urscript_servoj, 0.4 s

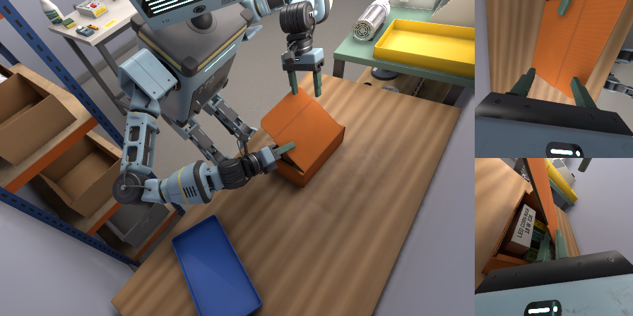R joints 76 58 -51 112 123 -29 -115, 537 -136 128, 35 91 -20, 56 -3 83, 7. L joints 142 21 -89 101 96 -81 -11, 513 7 227, 24 -19 -95, -97 1 -25, 70. Torso joints 315. Base. Camera 828 -565 776, -50 38 -78, 77 60 -20
servoj([1.3230, 1.0132, -0.8982, 1.9490, 2.1483, -0.5134, -2.0056]) # right
rq_move(239) # right
servoj([2.4714, 0.3674, -1.5459, 1.7550, 1.6805, -1.4179, -0.1978]) # left
rq_move(93) # left
set_torso([0.315])
set_base([0.000, 0.000, 0.0000])

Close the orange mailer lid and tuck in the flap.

servoj([1.3163, 1.0094, -0.8928, 1.9459, 2.1565, -0.5136, -2.0141]) # right
rq_move(254) # right
servoj([2.5275, 0.0441, -1.6008, 1.5597, 1.6058, -1.5036, -0.0988]) # left
set_base([0.000, 0.000, 0.0002])
